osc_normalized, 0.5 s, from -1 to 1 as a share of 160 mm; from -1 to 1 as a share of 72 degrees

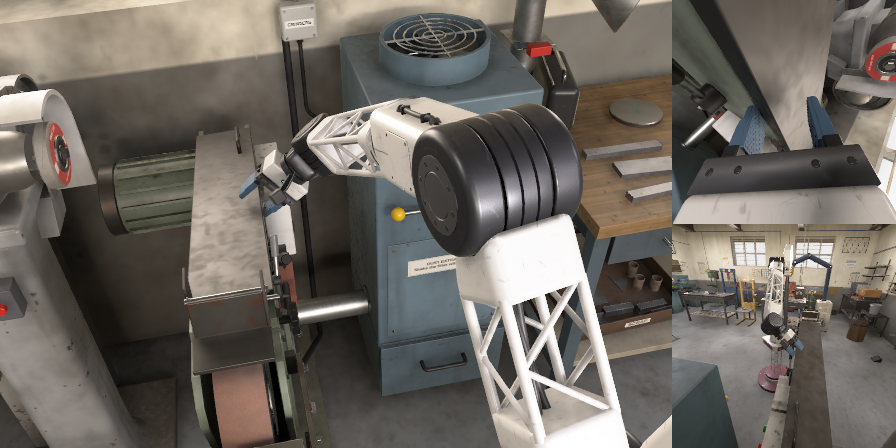R 821 -390 1110, 63 43 -65, 55 34 76, 53. Camera 65 345 1909, 46 -61 -65, -82 -57 -5

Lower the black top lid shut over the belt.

[-0.020, -0.012, -0.028, 0.000, 0.000, 0.000, -0.11]
